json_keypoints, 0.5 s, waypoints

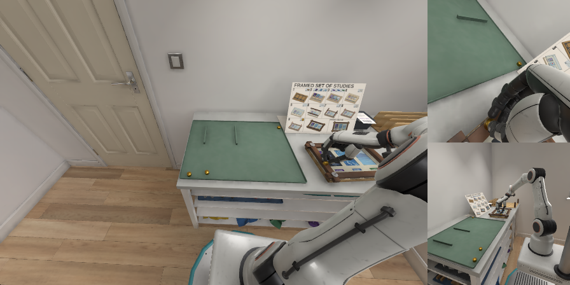R 512 -310 80, -1 1 -100, 81 59 0, 1, tips 22 56 175, 33 79 177, 8 78 177, -14 57 86, -30 57 78. Base. Camera 21 167 609, 70 10 -71, 15 -99 0
{"arm": {"points": [513.3, -311.3, 199.7, 504.1, -316.5, 79.7, 520.8, -304.3, 79.7], "thumb": [21.7, 56.2, 174.8], "index": [32.9, 78.9, 176.8], "middle": [8.4, 77.5, 176.6], "ring": [-13.6, 56.9, 86.2], "little": [-29.7, 56.9, 77.7]}, "base": [0.0, 0.0, 0.000]}

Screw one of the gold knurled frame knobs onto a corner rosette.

{"arm": {"points": [513.5, -311.7, 228.1, 504.5, -316.7, 108.1, 520.7, -304.9, 108.1], "thumb": [21.6, 56.5, 176.7], "index": [33.3, 77.1, 177.9], "middle": [8.9, 74.7, 178.2], "ring": [-14.5, 57.5, 93.8], "little": [-30.1, 55.5, 84.4]}, "base": [0.0, 0.2, 0.000]}
